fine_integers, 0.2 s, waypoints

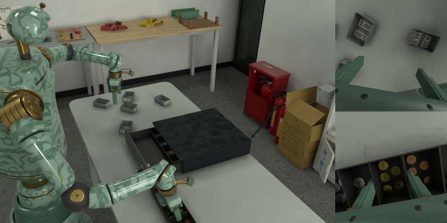R 539 -382 775, 21 3 -98, 16 -99 0, 62. L 417 352 900, -1 0 -100, -29 -96 0, 110. Base. Camera 308 -1192 1713, 21 83 -51, 97 -25 0
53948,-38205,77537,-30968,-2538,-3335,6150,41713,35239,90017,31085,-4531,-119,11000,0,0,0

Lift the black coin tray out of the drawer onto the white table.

54009,-38107,77389,-30991,-2520,-3312,7373,41722,35247,90013,31083,-4531,-123,11000,23,7,6
